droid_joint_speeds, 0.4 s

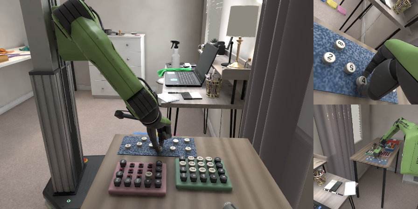R joints -56 106 78 42 48, 395 -497 21, 13 -7 -99, 45 89 0, 7, tips 15 31 124, 16 61 125, 6 44 72, -10 40 64. Torso joints 616. Base. Camera 336 -1141 434, 7 93 -37, 100 -7 1

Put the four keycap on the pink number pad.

[0.01, 0.00, -0.01, 0.01, 0.00, 1.00, 0.000, 0.003, -0.001, 0.000, -0.002, 0.000, 0.000, 0.001, -0.006, 0.000, 0.000, -0.008, 0.100, 0.000, 0.000, 0.000]
